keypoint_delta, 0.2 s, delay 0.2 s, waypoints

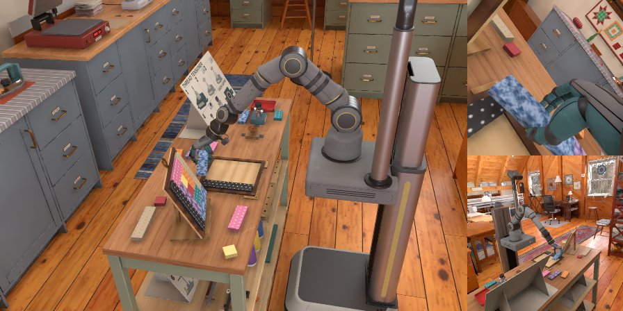R -167 935 1385, -1 100 0, -100 -1 0, 35, tips 13 14 104, 18 61 105, 3 62 105. Base. Camera 1796, -3 55 83, 100 5 0

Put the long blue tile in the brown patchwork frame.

R526500501482500512514500484t501515497i500490498m500495498 B500499500
